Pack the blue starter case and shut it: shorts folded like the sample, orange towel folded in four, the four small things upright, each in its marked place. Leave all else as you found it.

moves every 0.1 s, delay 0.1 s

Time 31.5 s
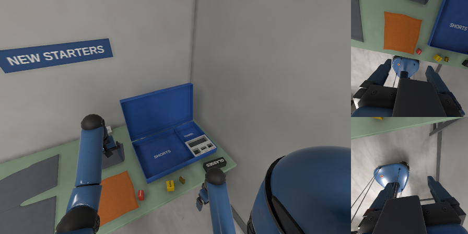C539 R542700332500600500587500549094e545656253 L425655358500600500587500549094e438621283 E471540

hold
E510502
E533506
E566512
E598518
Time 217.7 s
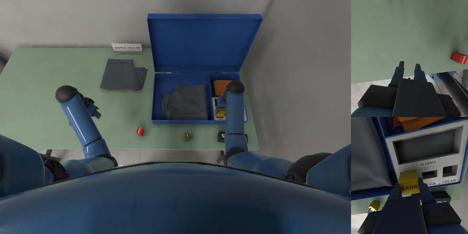C566 R569704353500600500600500500045e560645273 L397688338500600508594503466029e438645266 E500566

R500500498 L499499499
R500502498
R500503499
R500504499
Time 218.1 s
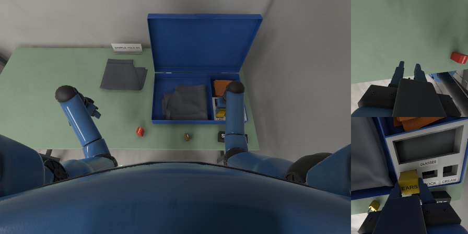C566 R569704353500600501600500500045e561645273 L397688338500600509594503466029e438645267 E500566

hold
hold
R501501499
R501499498
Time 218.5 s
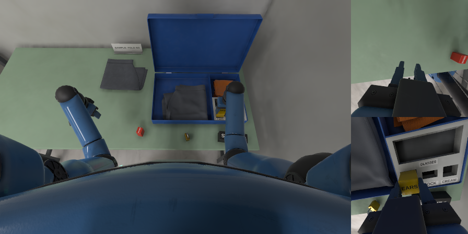C566 R570705353500600501600500500045e561645273 L397688338500600509594503466029e438645267 E500566

R501498499
R500498499
hold
hold
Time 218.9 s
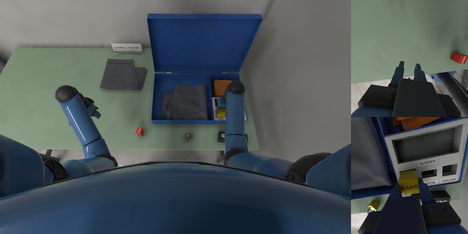C566 R570704352500600500600500500045e560645273 L397688338500600508594503466029e438645266 E500566

R500501499
R500503499
R500503500
R500503500
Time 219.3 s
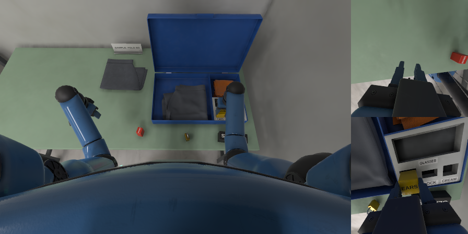C566 R569705352500600500600500500045e560645272 L397688338500600508594503466029e438645266 E500566

hold
hold
hold
R500503500
R500506500
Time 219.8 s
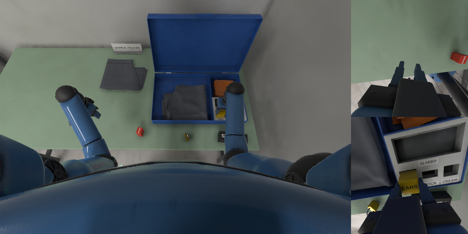C566 R570706352500600500600500500045e560645272 L397688338500600508594503466029e438645266 E500566

R500507500
R500507500
R500507500
R500507500
